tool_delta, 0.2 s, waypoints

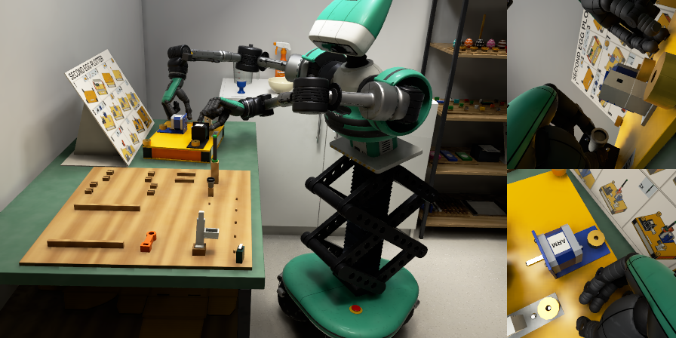R -214 464 1558, 52 85 -9, -76 40 -52, 11, tips 15 33 124, 24 61 125, 6 59 125, -10 40 66, -21 39 59. L -141 450 1438, -56 54 -63, 75 65 -12, 4, tips 16 -33 124, 16 -59 126, 6 -45 63, -10 -43 56, -22 -42 50. Base. Camera 1378, 1 38 92, 100 -3 0

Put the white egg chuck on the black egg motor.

R498503505500500501508t500500500i500500500m501517505r500500499l500500499 L500502502500500500496t500492498i501508497m500500500r500501500l501501501 B500500500
